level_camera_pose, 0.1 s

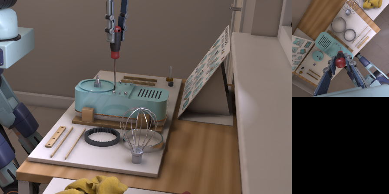R -70 335 1404, 0 100 1, -69 1 -72, 31. Base. Camera 1366, 2 35 93, 100 -6 0
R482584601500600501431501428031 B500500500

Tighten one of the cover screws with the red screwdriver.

R482586601500600501430501428022
